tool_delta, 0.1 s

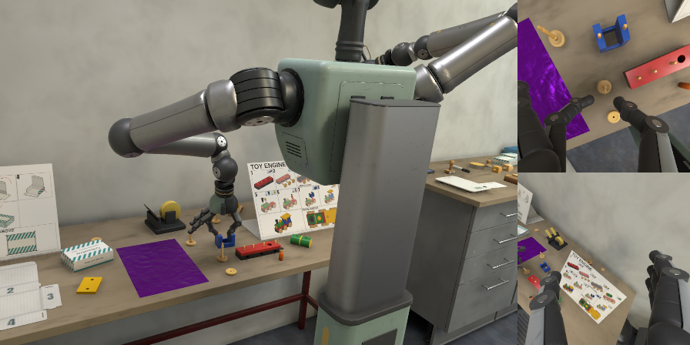R 304 73 1483, -73 48 49, 35 -36 87, 126, tips 0 -75 145, 23 74 147, 0 74 147, -23 74 147. L -80 561 1215, -1 98 21, 100 0 4, 28, tips 0 24 145, 23 -102 129, 0 -22 147, -23 -102 129. Base. Camera 669, 2 28 96, 100 -7 0

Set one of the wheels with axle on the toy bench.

R500500500500500500500 L500500501500500500501t500501501i500499500m500500500r500499500 B500500500
